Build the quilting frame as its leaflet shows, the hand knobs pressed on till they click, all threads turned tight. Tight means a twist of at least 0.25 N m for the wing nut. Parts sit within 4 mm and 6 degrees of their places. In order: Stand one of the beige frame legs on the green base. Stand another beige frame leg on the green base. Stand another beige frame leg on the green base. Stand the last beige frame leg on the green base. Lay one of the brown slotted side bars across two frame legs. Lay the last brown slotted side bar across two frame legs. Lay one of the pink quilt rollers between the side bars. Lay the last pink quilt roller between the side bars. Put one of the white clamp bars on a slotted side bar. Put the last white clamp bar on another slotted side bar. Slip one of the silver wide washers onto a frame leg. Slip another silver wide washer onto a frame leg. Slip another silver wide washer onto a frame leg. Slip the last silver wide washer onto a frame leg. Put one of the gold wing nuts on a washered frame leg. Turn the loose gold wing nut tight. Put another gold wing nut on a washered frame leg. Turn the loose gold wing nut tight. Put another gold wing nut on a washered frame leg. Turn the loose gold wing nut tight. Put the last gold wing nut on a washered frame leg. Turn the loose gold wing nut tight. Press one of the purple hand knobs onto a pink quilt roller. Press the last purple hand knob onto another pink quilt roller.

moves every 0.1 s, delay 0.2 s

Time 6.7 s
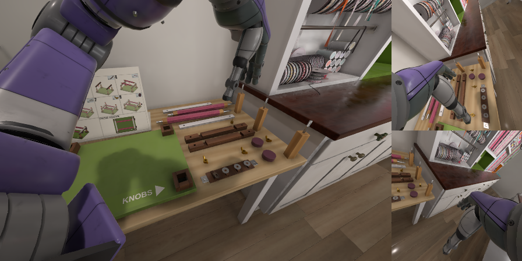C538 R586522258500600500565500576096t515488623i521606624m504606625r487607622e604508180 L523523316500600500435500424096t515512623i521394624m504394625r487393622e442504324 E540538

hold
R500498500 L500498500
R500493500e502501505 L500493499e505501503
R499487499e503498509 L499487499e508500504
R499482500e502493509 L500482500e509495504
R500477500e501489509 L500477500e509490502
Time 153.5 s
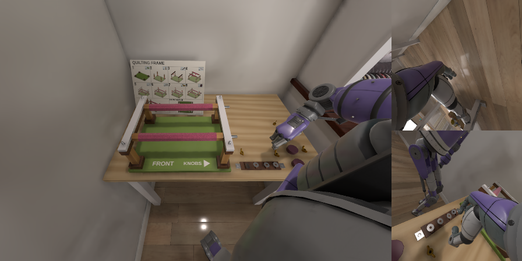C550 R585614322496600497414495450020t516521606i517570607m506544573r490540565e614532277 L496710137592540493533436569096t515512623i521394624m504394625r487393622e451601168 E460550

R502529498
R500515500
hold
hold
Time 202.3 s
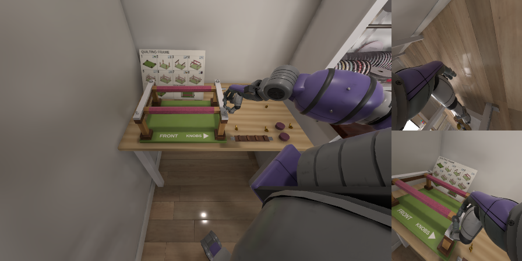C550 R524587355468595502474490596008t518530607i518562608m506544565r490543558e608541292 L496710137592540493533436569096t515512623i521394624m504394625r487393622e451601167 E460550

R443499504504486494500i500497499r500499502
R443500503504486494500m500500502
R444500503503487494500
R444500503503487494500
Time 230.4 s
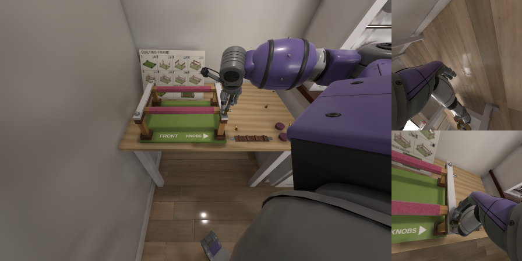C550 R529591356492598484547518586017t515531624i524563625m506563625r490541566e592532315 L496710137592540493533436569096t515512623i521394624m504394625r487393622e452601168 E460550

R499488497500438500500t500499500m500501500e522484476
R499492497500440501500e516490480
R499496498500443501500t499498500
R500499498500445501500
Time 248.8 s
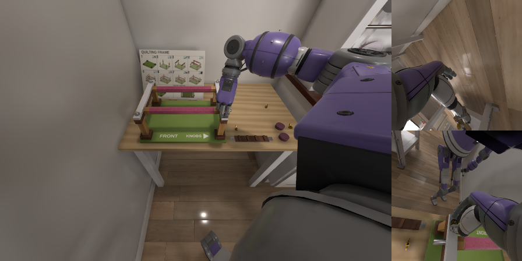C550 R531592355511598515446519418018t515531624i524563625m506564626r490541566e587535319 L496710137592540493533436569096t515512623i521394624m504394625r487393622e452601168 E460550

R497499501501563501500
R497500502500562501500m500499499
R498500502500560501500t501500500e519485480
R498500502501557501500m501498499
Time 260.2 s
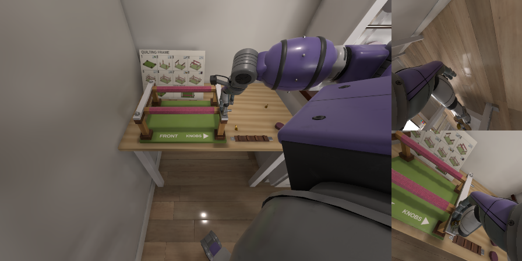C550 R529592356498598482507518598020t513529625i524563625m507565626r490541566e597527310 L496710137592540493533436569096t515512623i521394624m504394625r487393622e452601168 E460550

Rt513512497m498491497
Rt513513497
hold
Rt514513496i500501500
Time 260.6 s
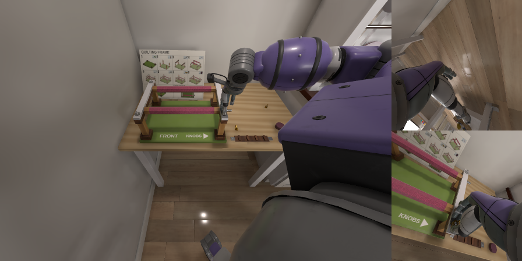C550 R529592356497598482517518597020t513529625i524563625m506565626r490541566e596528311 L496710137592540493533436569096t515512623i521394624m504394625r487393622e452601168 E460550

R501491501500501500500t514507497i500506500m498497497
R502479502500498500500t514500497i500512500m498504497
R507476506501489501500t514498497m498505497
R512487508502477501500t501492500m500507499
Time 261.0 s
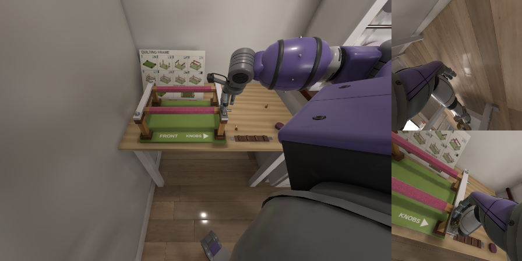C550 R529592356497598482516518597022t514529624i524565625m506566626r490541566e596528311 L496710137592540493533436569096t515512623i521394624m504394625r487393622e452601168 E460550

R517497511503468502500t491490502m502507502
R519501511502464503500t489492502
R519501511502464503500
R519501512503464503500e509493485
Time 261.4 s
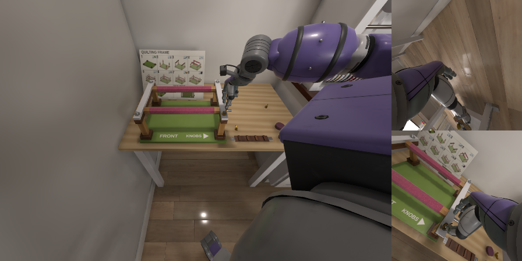C550 R534585360501599484482515597038t520522624i524575625m506574624r490541566e602520302 L496710137592540493533436569096t515512623i521394624m504394625r487393622e452601168 E460550

R519501512503465504500e506500491
R519501513504465504500
R519502513504464503500
R519505512503463503500
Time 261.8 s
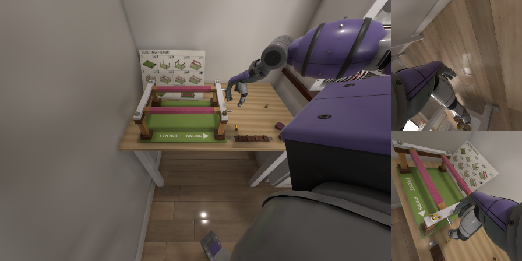C550 R541586364503599488441512580041t516519624i524575625m506575625r490541566e605518298 L496710137592540493533436569096t515512623i521394624m504394625r487393622e452601168 E460550

R518507512503463503500
R517511512504464503500
R518521512504464503500
R517534511503466503500
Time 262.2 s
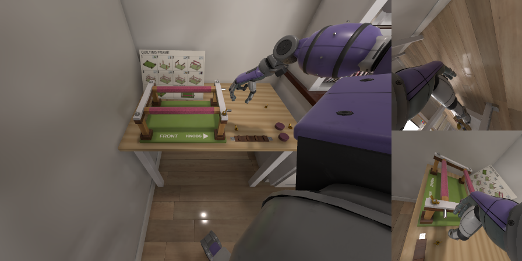C550 R549588369503600494409505541041t515519624i524575625m506575625r490541566e603523301 L496711137592540493533436569096t515512623i521394624m504394625r487393622e452601168 E460550

R513547508502475502500
R507557504502487500500
R503559501501496499500
R501558500
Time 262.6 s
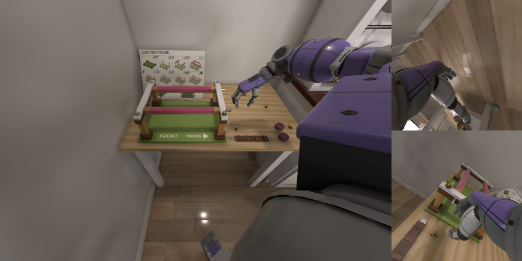C550 R556603374499600499400499495041t515519624i524575625m506575625r490541566e593532313 L496710137592539492533436569096t515512623i521394624m504394625r487393622e452601168 E460550

R500546500
R500535500
R500520500
R500508500
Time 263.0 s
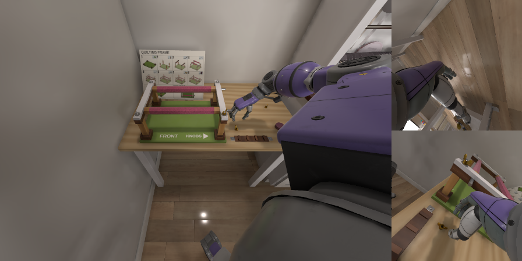C550 R556625374500600499400500493041t515519624i524575625m506575625r490541566e586541318 L496710137592540492533436569096t515512623i521394624m504394625r487393622e452601168 E460550

hold
hold
hold
hold
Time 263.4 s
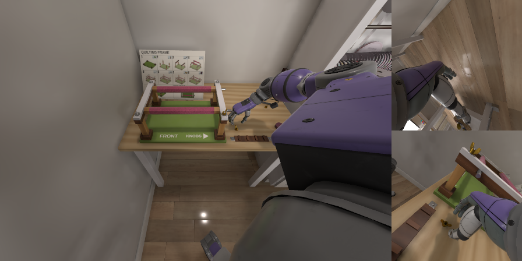C550 R556629374500600500400500493041t515519624i524575625m506575625r490541566e586542318 L496711137592540493533436569096t515512623i521394624m504394625r487393622e452601168 E460550

hold
R500507495t500505500i500495500m500495500
R500515490500499500500
R501519490i500495500m500495500
R500518493t500504500i500495500m500495500
R500513497i500495500m500495500
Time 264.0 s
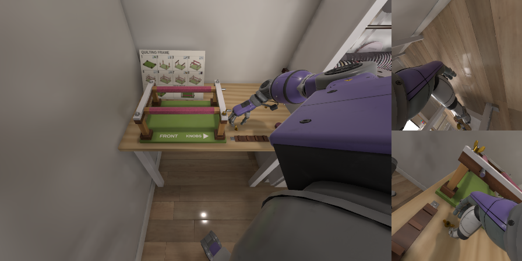C550 R556631372500600500400500493034t515522624i524571625m506571625r490541566e586543318 L496711137592540493533436569096t515512623i521394624m504394625r487393622e452601168 E460550

R500509499t499503500i500495500m500495500
Rt499503500i500495500m500495500
Rt500504500i500495500m500495500
R500500500t500504500i500495500m500495500
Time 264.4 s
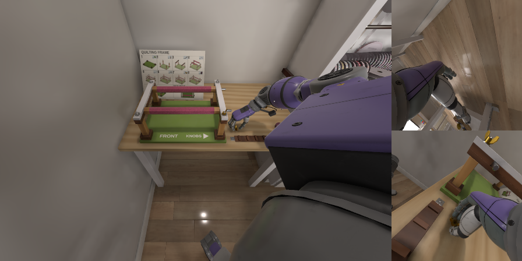C550 R556637370500600500400500492024t515526624i524565625m506565625r490541566e585546318 L496711137592540493533436569096t515512623i521394624m504394625r487393622e452601168 E460550

Rt500504500i500495500m500495500
Rt500504500i500495500m500495500
Rt500504500i500494500m500495500
Rt500499500i500494500m500500499
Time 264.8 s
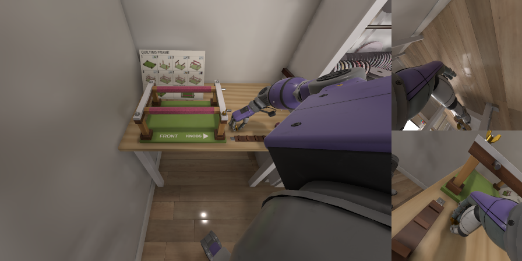C550 R556638370500600500400500492012t515531624i524558626m506558625r490541566e585546318 L496711137592540493533436569096t515512623i521394624m504394625r487393622e452601168 E460550

Rt500502499i500498499m500498499
Rt500507498m500496498r500500499
Rt501511498i499499499m500495499r500500497
Rt501508499m500496499
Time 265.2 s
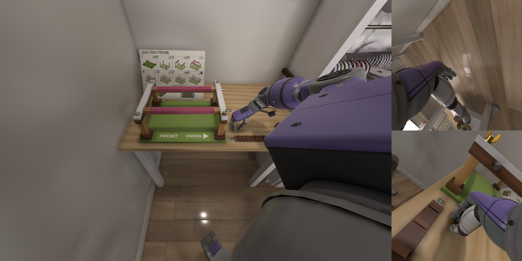C550 R556638370500600500400500492010t515530625i524553626m506557625r490541566e585546318 L496711137592540493533436569096t515512623i521394624m504394625r487393622e452601168 E460550

Rt500505498r500500497
R500498500t500507498i499497499m499495498r500500497
R500485500
R500470500t500509498i499497499m499494498r500500497
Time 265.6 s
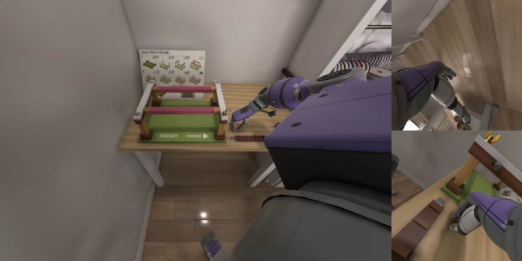C550 R556638370500600500400500492008t516533624i524554625m507557626r490541562e585546318 L496711137592540493533436569096t515512623i521394624m504394625r487393622e452601168 E460550

R500457500
R500449500r500501497
R500445500
R499445499i500496499m500494497r500501498
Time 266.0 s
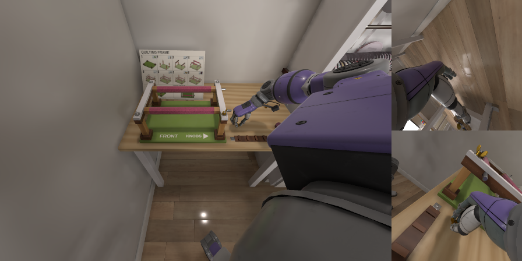C550 R556627370500600500400500492007t516533624i523554625m506557626r490541559e589539316 L496711137592540493533436569096t515512623i521394624m504394625r487393622e452601168 E460550

R495446498t499510497r500501499
R489447497t499511496i499495498m500493496r500501499
R479453493t499510497i499497499
R469461490t500511497e506495493
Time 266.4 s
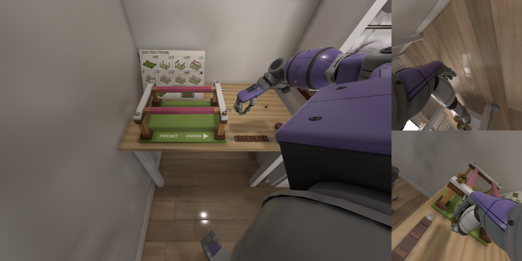C550 R555605370500600500400500492007t516533624i524554626m506557626r490542557e596529310 L496711137592540493533436569096t515512623i521394624m504394625r487393622e452601168 E460550

R459471487t500508498i500499499m500494497e502500497
R453480485
R450489483
R448494483
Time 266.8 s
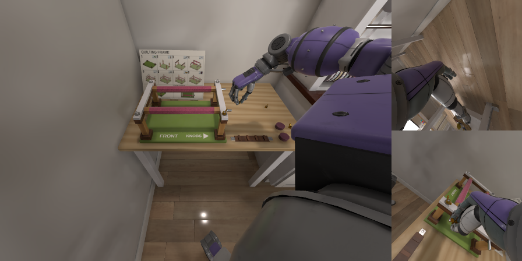C550 R541586365501600500400501492007t515533624i524554625m506557626r490543556e599526307 L496710137592540493533436569096t515512623i521394624m504394625r487393622e451601167 E460550

R448496483
R449496483
R452496484
R459497487
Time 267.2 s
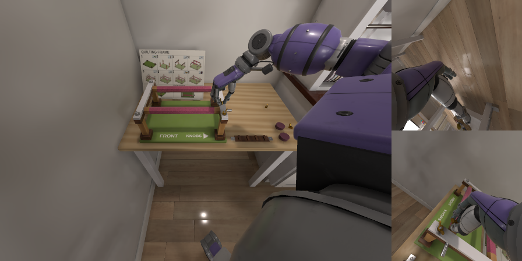C550 R523584359501600500400501492007t515533624i524554625m506557626r490543556e596528311 L496710137592540493533436569096t515512623i521394624m504394625r487393622e451601167 E460550

R475498492
hold
hold
hold
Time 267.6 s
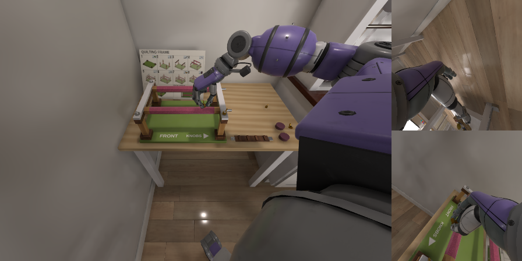C550 R506582354500600500400500492007t515533624i524554625m506557626r490543556e590532316 L496710137592539493533436569096t515512623i521394624m504394625r487393622e451601167 E460550

hold
hold
B502499500
B506495500
B513489500
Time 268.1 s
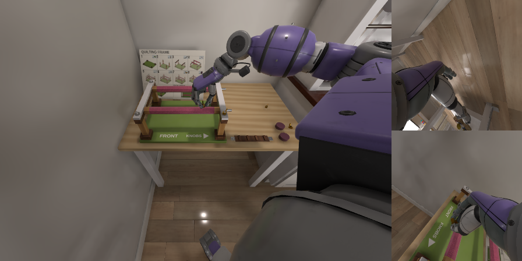C550 R506582354500600500400500492007t515533624i524554625m506557626r490543556e590532316 L496710137592540493533436569096t515512623i521394624m504394625r487393622e451601167 E460550

B520482500
R500502502500500500500 B527477500
R500502502 B532472499
B537469499
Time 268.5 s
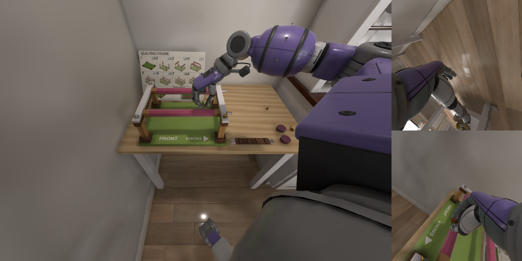C550 R506582354500600500400500492007t515533624i524554625m506557626r490543556e590532317 L496710138592540493533436569096t515512623i521394624m504394625r487393622e451601168 E460550

B540465499
B543463500
B544462500
B543463500
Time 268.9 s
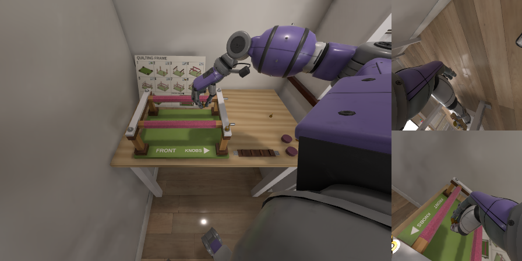C550 R506582354500600500400500492007t515533624i524554625m506557626r490543556e590532320 L496710138592539493533436569096t515512623i521394624m504394625r487393622e451601171 E460550

B543464499
B540466499
B537469499
B531473500
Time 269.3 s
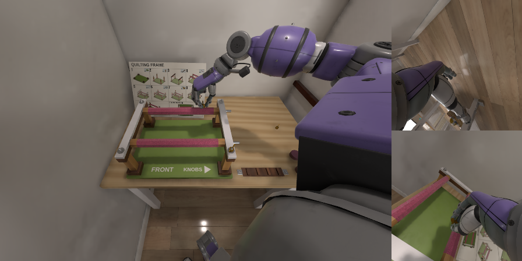C550 R506583354500600500400500492007t515533624i524554625m506557626r490543556e590532316 L496710137592539492533436569096t515512623i521394624m504394625r487393622e451601167 E460550

Rt501509498i499499500m499493497 B525478500
B519483500
B513489500
hold
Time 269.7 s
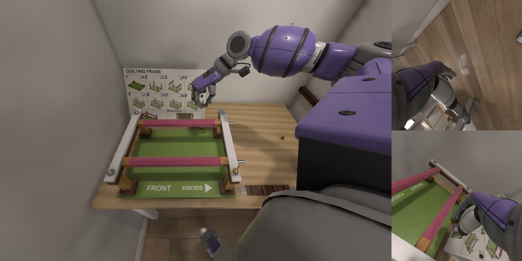C550 R506583354500600500400500492007t515533624i524554625m506557626r490543556e590532316 L496710137592539492533436569096t515512623i521394624m504394625r487393622e451601167 E460550

hold
hold
hold
hold
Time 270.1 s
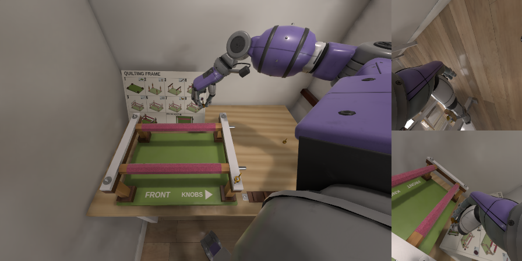C550 R506583354500600500400500492007t516533625i524555625m506557626r490543556e590532316 L496710137592540492533436569096t515512623i521394624m504394625r487393622e451601167 E460550

hold
hold
Rt499508497
hold
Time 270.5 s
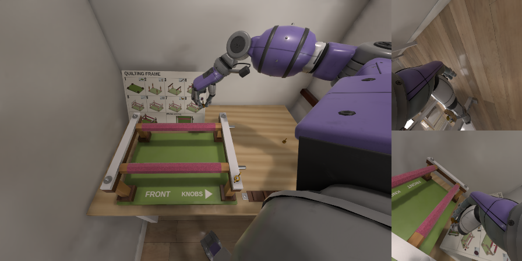C550 R506583354500600500400500492007t516533625i524555625m506557626r490543556e590532316 L496710137592540493533436569096t515512623i521394624m504394625r487393622e451601167 E460550

hold
hold
R495490495500497500500
R488482489500492500500
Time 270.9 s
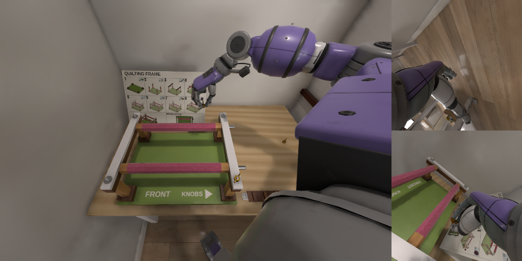C550 R506583354500600500400500492007t515533624i523555625m506557626r490543556e590532316 L496710137592540493533436569096t515512623i521394624m504394625r487393622e451601167 E460550

R474486476500482500500
R462495465500473500500
R455500458500468500500
R454500458500467500500
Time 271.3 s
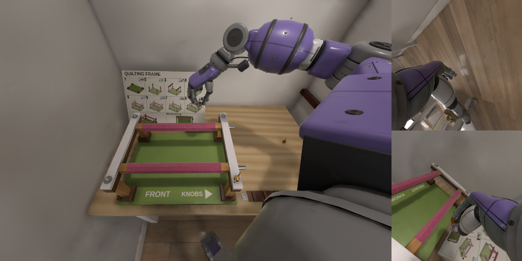C550 R501578349500600500402500480007t515533624i523554625m506557626r490543556e586533319 L496710137592540493533436569096t515512623i521394624m504394625r487393622e451601168 E460550

R453500456500466500500e446515524
R455500457499467500500e443512520
R454500456499467500500t498508498m500493497e437511517
R453501457500467500500e432510512
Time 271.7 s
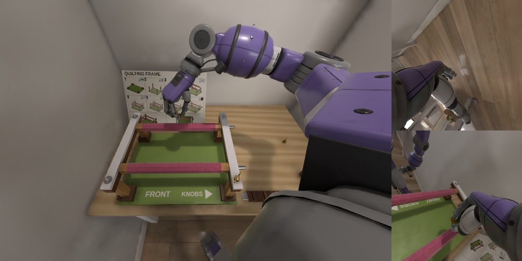C550 R480578329500600501426500433007t515533624i523554625m506557626r490543556e562541331 L496710137592540493533436569096t515512623i521394624m504394625r487393622e451601167 E460550

R454501457500468500500t498510497i500497499m500492496e428508506
R454500456500467500500t499511497e425505499
R453500456500467500500t500512496e423502492
R454501457500468500500e423499485
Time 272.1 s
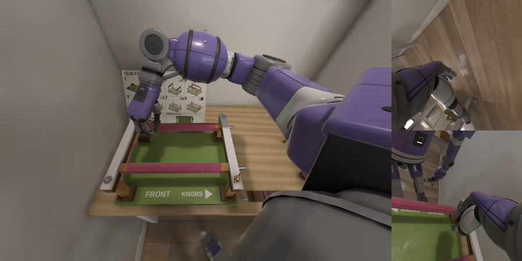C550 R461578311500600500464500407007t514533624i524554625m506557626r490543556e533545333 L496710137592540492533436569096t515512623i521394624m504394625r487393622e451601167 E460550

R454500457500467500500m499491496e424496476
R455502457500468500500t500511497e427493469
R460509461500472501500e439488468
R467520468500477501500e451493468
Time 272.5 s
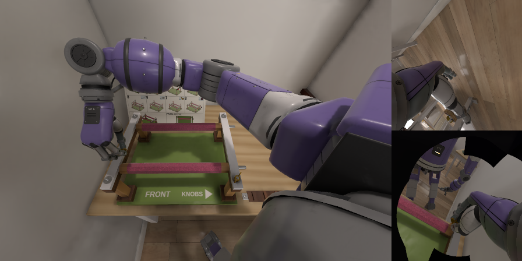C550 R444578296501600500506500400007t514534624i524553625m506557626r490543556e509544328 L496710137592540492533436569096t515512623i521394624m504394625r487393622e451601167 E460550

R480523481501485501500
R491523492
R499514499
hold
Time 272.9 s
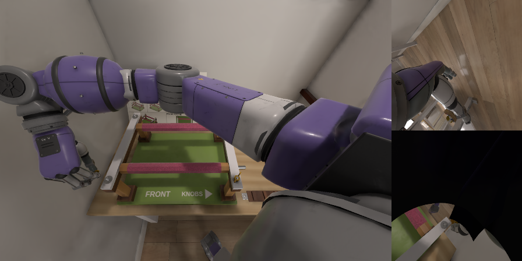C550 R430585283501600500538500408007t514534624i524553625m505557626r490543556e488542315 L496710138592540493533436569096t515512623i521394624m504394625r487393622e452601168 E460550

R500501500500500500500
hold
R500500500
hold
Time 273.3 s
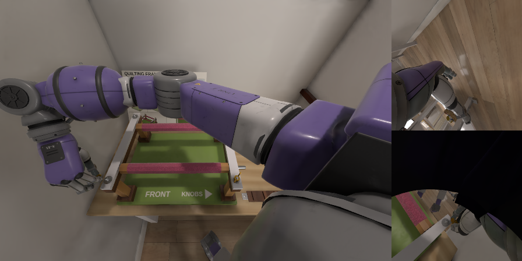C550 R430588282500600500539500408007t514534624i524553625m505557626r490543556e487544314 L496710137592540493533436569096t515512623i521394624m504394625r487393622e451601168 E460550

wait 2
R501500500
R503500501
R505500502
R506500503
